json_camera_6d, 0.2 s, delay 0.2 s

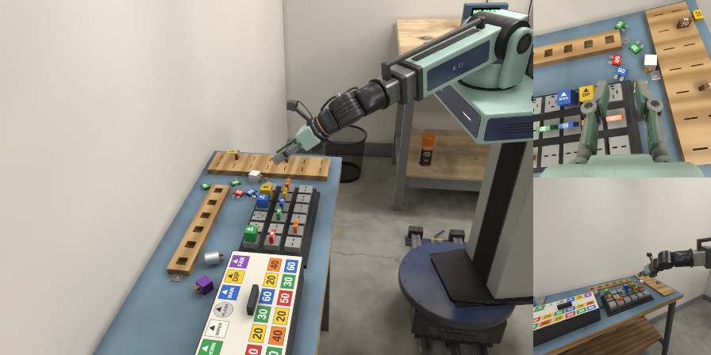R 38 -61 1255, -71 47 52, 32 -44 84, 34. Base. Camera 1588, -6 -84 -54
{"arm": {"position": [0.038, -0.061, 1.255], "rotation": [-0.625, -0.763, -0.164, 0.317, -0.441, 0.840], "gripper": 0.034}, "base": [0.000, 0.000, 0.000]}

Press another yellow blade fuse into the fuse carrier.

{"arm": {"position": [0.014, -0.062, 1.286], "rotation": [-0.843, -0.467, 0.268, 0.480, -0.428, 0.765], "gripper": 0.034}, "base": [0.000, 0.000, 0.000]}
